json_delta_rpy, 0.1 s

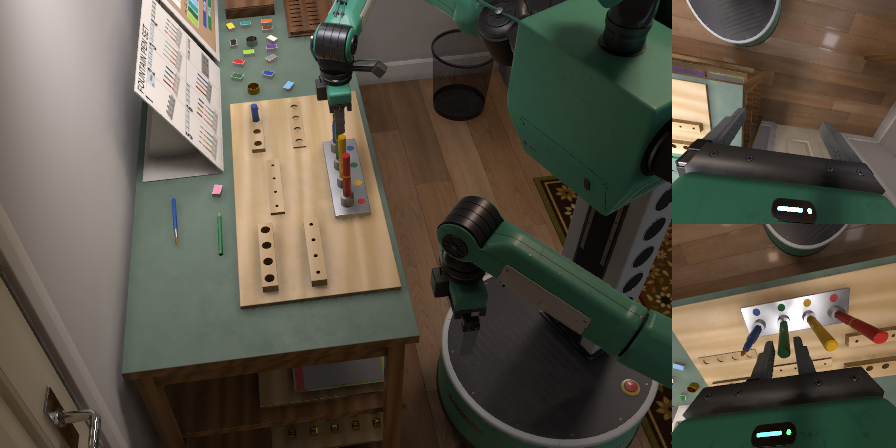R 379 -423 159, 0 0 -100, 42 91 0, 28. L 531 178 244, 0 0 -100, 42 91 0, 110. Base. Camera 1037 690 1230, -34 -59 -73, -85 53 -4

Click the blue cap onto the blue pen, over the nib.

{"right": {"position": {"x": 0.2, "y": 0.0, "z": 2.1}}}
